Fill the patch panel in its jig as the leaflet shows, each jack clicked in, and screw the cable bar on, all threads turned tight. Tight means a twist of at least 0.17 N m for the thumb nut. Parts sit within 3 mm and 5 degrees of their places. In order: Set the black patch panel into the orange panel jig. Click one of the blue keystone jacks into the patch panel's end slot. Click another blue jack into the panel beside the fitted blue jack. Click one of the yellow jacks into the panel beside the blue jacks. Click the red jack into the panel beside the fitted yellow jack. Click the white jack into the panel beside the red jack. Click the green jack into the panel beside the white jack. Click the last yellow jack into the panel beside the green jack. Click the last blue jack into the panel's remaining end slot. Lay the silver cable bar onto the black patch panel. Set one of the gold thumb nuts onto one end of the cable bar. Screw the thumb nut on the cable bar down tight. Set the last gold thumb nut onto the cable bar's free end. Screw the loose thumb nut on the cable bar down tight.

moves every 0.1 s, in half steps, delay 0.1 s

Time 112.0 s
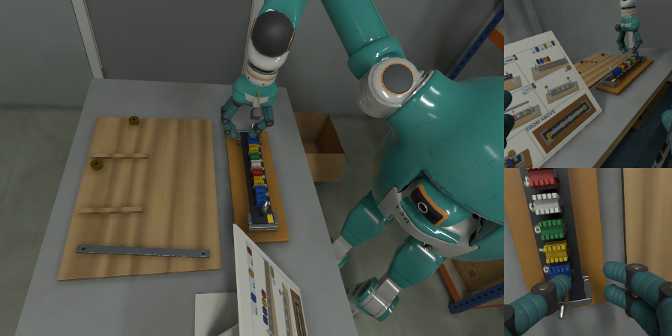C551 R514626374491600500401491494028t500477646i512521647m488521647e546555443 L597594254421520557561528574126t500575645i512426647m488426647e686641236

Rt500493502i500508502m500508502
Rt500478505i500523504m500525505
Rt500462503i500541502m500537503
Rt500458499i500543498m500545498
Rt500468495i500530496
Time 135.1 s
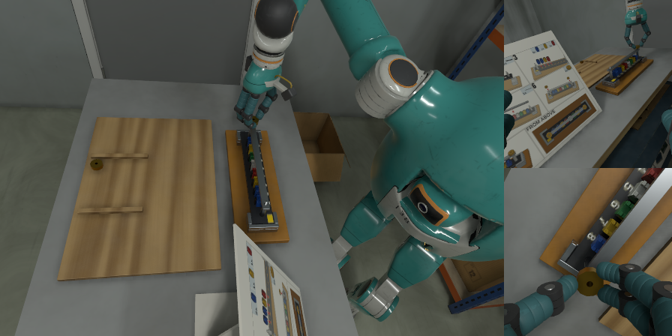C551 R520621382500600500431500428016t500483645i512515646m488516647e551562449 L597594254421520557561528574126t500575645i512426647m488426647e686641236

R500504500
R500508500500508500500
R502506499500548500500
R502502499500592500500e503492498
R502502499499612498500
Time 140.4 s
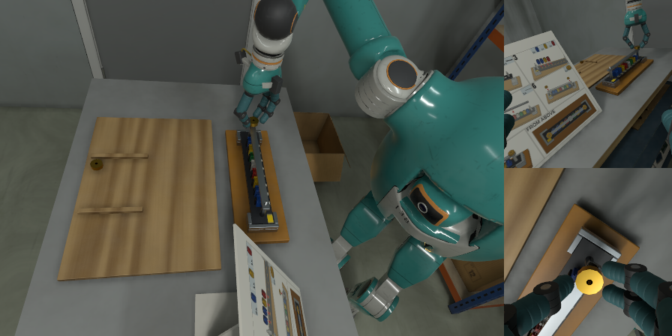C551 R520622381500600500565500576024t500479645i512520647m488520647e551560449 L597594254421520557561528574126t500575645i512426647m488426647e686641236

R502500499500382500500
R503500501501382502500e493518504
R502500499501382502500
R500500500500382500500
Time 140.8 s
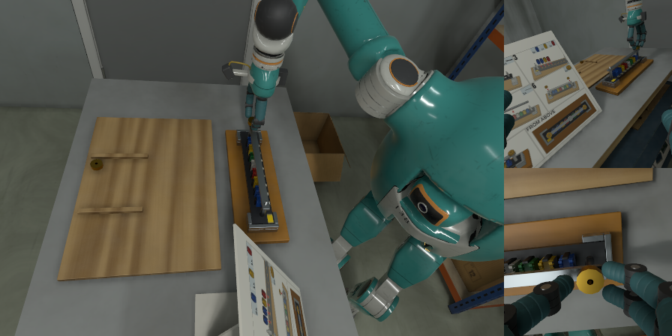C551 R520622381500600500493500600024t500479645i512520647m488520647e550564450 L597594254421520557561528574126t500575645i512426647m488426647e686641236

R501500502500382500500e497516502
R501500502500382500500
R501500502501382502500e495518503
R501500502500384500500
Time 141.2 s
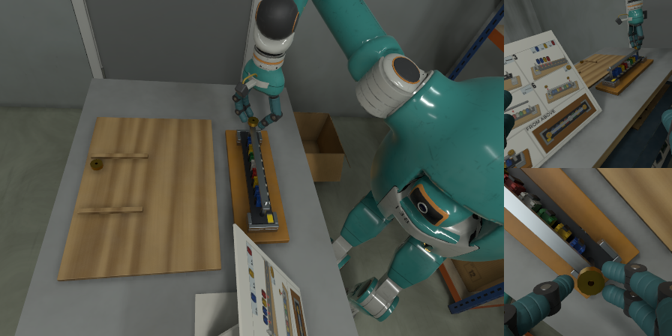C551 R520622381500600500419500558024t500479645i512520647m488520647e549567450 L597594254421520557561527574126t500575645i512426647m488426647e686641236

R500502500500382500500
R498504501500382500500e494514501
R499504503501382502500
R498502501501390502500t500504500i500495500m500496500
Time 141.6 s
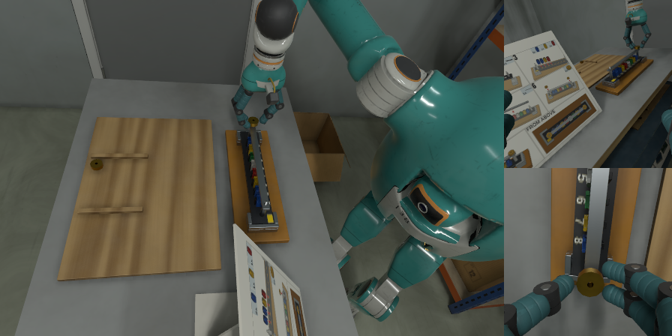C551 R520622381500600499403500475024t500479645i512520647m488520647e548570451 L597594254421520557561528574126t500575645i512426647m488426647e686641236

R500502500500430500500t500505500i500494500m500495500e496512500
Rm500495500
R500500500500496500500t500499500i500494500m500495500
Rt500499500i500494500m500500499
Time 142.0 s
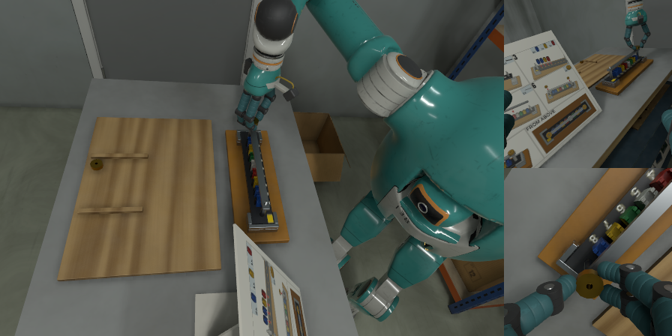C551 R520622382500600499437500422018t500481646i512516647m488517647e547572451 L597594254421520557561527574126t500575645i512426647m488426647e686641236

Rt500505499i500497499m500497499
Rt500510497i500495498m500494498
Ri500496497
R500500500500508500500m500494498
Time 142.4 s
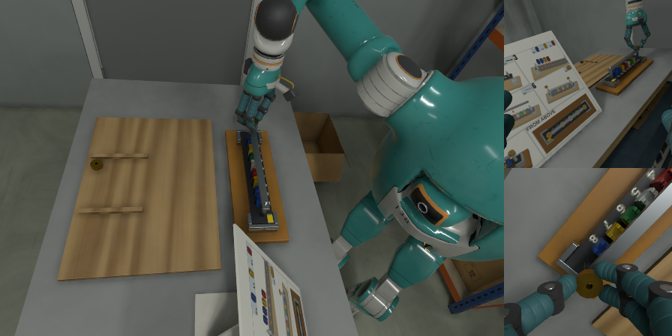C551 R520622382500600500438500422016t500482646i512514647m488516647e547572451 L597594254421520557561528574126t500575645i512426647m488426647e686641236

R500500500500550500500t500509497i500494498m500493498
R500500500500594500500i500494498
R500500500500616500500e503488498
R499500498499620498500
